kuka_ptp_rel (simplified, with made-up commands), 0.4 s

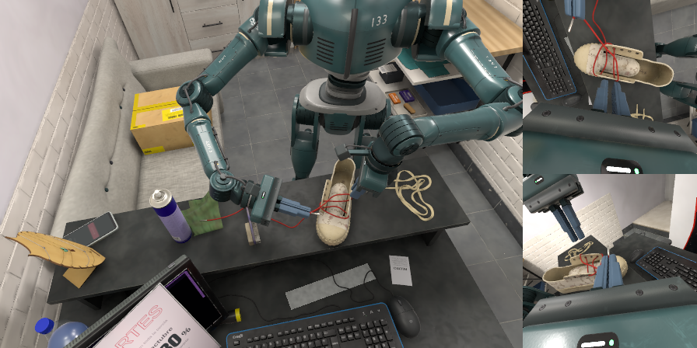R joints 63 41 -74 76 -31 52 -80, 545 -69 108, 7 97 -24, 98 -11 -15, 1. L joints 82 26 -74 90 -89 90 -34, 483 46 133, -4 -25 -97, -99 12 1, 9. Torso joints 486. Base. Camera 951 -30 785, -59 -19 -79, -20 98 -9

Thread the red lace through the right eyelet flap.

R: GRIP(0.5)
L: PTP_REL {A1 -10.85, A2 6.53, A3 7.57, A4 5.61, A5 8.80, A6 -11.09, A7 -2.84}
L: GRIP(9.6)
